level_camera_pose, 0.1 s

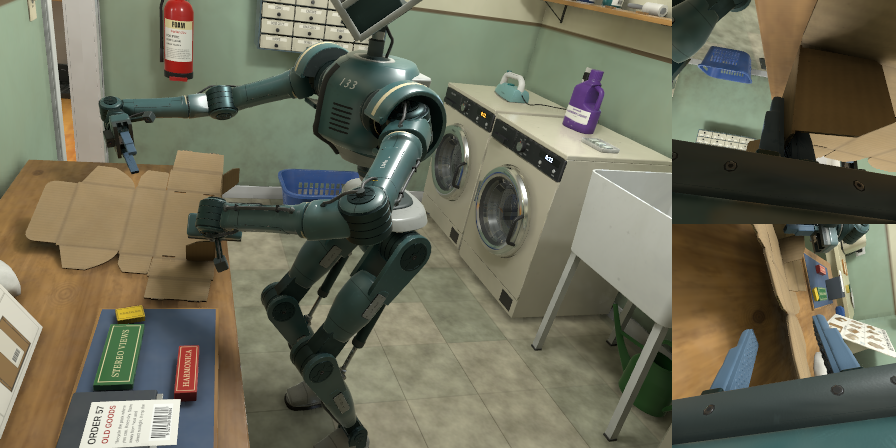R -452 543 1293, 52 35 -78, 6 -93 -37, 56. L -192 610 1073, -10 63 77, -99 -1 -13, 3. Base. Camera 1463, 6 45 89, 99 -14 0
R387636573552535422506407463056 L452652518490563577401499487003 B500500500

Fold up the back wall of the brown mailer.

R387637574553533422505407464056 L452653519490562577401500488000
